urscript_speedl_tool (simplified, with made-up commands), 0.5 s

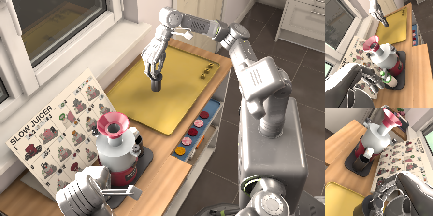R -21 925 1036, 0 100 0, -62 0 -79, 18, tips 15 30 124, 24 63 125, 6 64 125, -10 41 58, -22 41 52. L -145 804 430, 0 100 0, 7 0 -100, 32, tips 15 -23 124, 24 -70 125, 6 -70 125, -10 -40 66, -22 -39 59. Base. Camera 1957, 0 74 68, 100 0 0

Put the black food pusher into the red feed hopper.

right: speedl(in_tool([0.038, 0.193, -0.129, 0.00, 0.01, -0.01]), a=5)
right: rq_move(245)
right: set_thumb([0.000, 0.002, 0.000])
right: set_index([0.000, 0.000, 0.000])
right: set_middle([0.001, -0.003, -0.001])
right: set_ring([0.000, 0.005, -0.003])
right: set_little([0.000, 0.000, 0.000])
left: speedl(in_tool([-0.001, 0.000, 0.000, 0.00, 0.00, 0.00]), a=5)
left: rq_move(170)
left: set_thumb([0.000, 0.000, 0.000])
left: set_index([0.000, 0.000, 0.000])
left: set_middle([0.000, 0.000, 0.000])
left: set_ring([0.000, 0.000, 0.000])
left: set_little([0.000, 0.000, 0.000])
set_base([0.000, 0.000, 0.000])
